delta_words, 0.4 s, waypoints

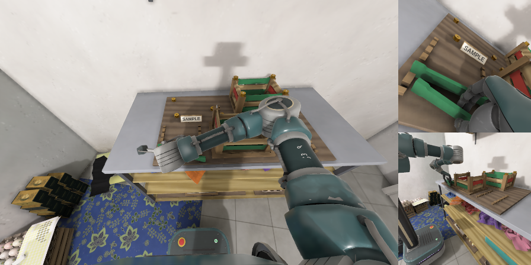R -81 515 296, 1 100 5, 18 -5 98, 16, tips 14 32 124, 24 62 126, 7 62 126, -10 40 66, -22 39 60. Base. Camera 1357, -1 77 63, 100 2 0

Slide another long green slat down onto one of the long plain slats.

R left 1 near 1 tipaway 0 close 15t501507500i500489499m500490499r500500500l501500499 B500500500
